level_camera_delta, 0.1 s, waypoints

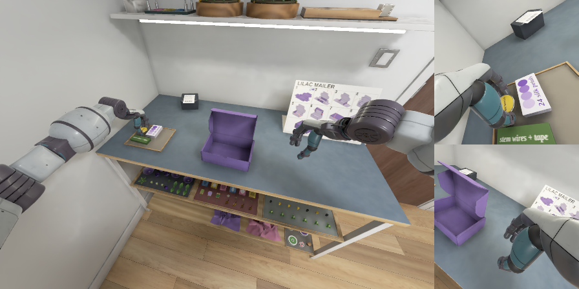R 316 440 421, -20 98 1, 3 0 100, 50, tips 21 23 153, 30 93 155, 6 93 155. L -445 599 733, 0 100 0, -3 0 -100, 45, tips 21 -23 153, 30 -88 155, 5 -89 155. Base. Head 0 45. Camera 1447, 0 71 71, 100 0 0

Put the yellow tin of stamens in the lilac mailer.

R500501500500500501501t500500500i500501500m500499500 L500450500500501499486t501480497i500511498m500506499 B500500500 E495500
